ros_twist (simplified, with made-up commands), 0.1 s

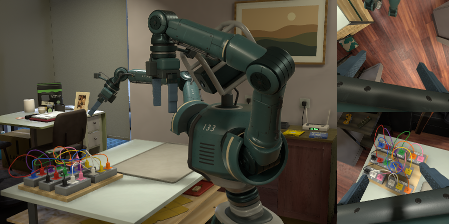R 360 -645 332, 61 -19 -77, -30 -95 0, 110. L 305 178 471, 0 0 -100, 0 100 0, 110. Base. Camera 645 1169 633, -33 -93 -17, -94 34 -1

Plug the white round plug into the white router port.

finished: true
